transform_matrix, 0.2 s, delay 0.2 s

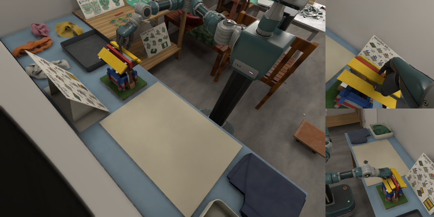R 448 -539 241, 34 1 -94, 94 0 34, 15, tips 15 26 124, 15 67 125, 7 44 72, -9 41 64, -22 40 58. Base. Camera 902 149 835, -44 -36 -82, -69 72 6
matrix: -0.007 0.940 0.341 0.448 1.000 0.004 0.009 -0.539 0.007 0.341 -0.940 0.241; gripper: 0.015; thumb: 0.015 0.026 0.124; index: 0.015 0.067 0.125; middle: 0.007 0.044 0.072; ring: -0.009 0.041 0.064; little: -0.022 0.040 0.058
base: 0.000 0.000 0.000

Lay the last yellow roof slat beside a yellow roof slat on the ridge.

matrix: -0.006 0.940 0.342 0.448 1.000 0.004 0.008 -0.540 0.006 0.342 -0.940 0.231; gripper: 0.011; thumb: 0.015 0.028 0.124; index: 0.015 0.065 0.125; little: -0.021 0.040 0.058
